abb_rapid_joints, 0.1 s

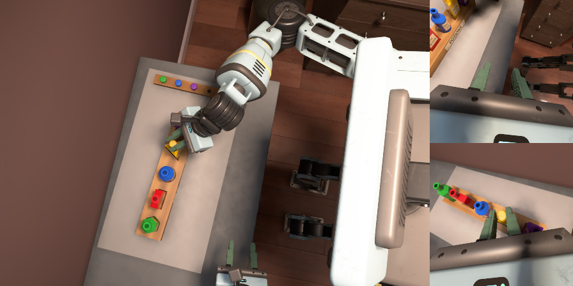R joints 104 31 -71 109 -132 72 45, 599 -48 151, 60 35 -72, 50 -87 -1, 19. L joints 120 78 -83 136 -63 55 -34, 372 182 190, 5 -70 -71, -100 -8 1, 42. Torso joints 333. Base. Camera 453 90 1076, 4 -17 -98, -98 -19 -1
T_ROB_R: MoveAbsJ [104.4,31.4,-70.9,109.4,-131.5,71.7,45.5], vmax, fine, tool0;
T_ROB_R: g_MoveTo 18.5;
T_ROB_L: MoveAbsJ [119.9,78.3,-82.9,136.2,-63.0,54.9,-34.1], vmax, fine, tool0;
T_ROB_L: g_MoveTo 42.2;
Set_torso [333.3];
Set_base [0.0,0.0,0.0];

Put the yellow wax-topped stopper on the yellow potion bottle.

T_ROB_R: MoveAbsJ [104.2,30.8,-71.1,108.1,-131.9,71.1,45.1], vmax, fine, tool0;
T_ROB_R: g_MoveTo 0.0;
Set_base [-0.2,-0.1,0.0];
